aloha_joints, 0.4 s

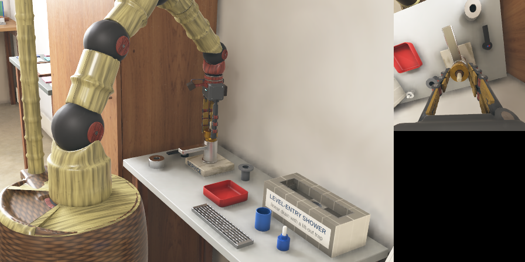R joints -25 30 15 86 0 49 39, 613 270 145, -1 0 -100, 26 97 0, 47. Torso joints 230. Base. Camera -379 -1190 810, 50 79 -36, 85 -53 3
[-0.430, 0.516, 0.268, 1.499, 0.003, 0.858, 0.689, 0.36, 0.230, 0.000, 0.000, 0.000]

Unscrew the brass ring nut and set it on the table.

[-0.432, 0.510, 0.280, 1.493, 0.001, 0.853, -0.315, 0.29, 0.230, 0.000, 0.000, 0.000]
